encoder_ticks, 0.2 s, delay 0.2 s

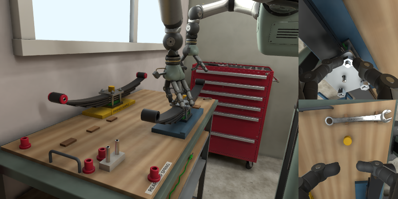R joints 117 54 -125 119 -72 7 -29, 456 -300 188, 0 -1 -100, -100 0 0, 23, tips 0 -21 128, 23 98 133, 0 20 131, -23 102 129. L joints 101 33 -120 121 -61 0 -40, 407 130 114, -6 -7 -100, 82 -57 -1, 14, tips 0 16 145, 23 -87 141, 0 -15 146, -23 -87 141. Torso joints 806. Base. Camera 150 967 343, 39 -89 -26, -91 -41 5
3377,2665,621,3397,1232,2129,1714,23,0,-21,128,23,98,133,0,20,131,-23,102,129,3199,2425,685,3422,1349,2049,1588,14,0,16,145,23,-87,141,0,-15,146,-23,-87,141,806,0,0,2048

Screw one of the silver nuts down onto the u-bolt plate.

3381,2670,621,3406,1230,2127,1717,23,0,-22,129,23,102,129,0,20,131,-23,102,130,3236,2406,640,3435,1388,2052,1041,4,0,13,143,23,-87,141,0,-10,145,-23,-87,140,806,1,0,2048
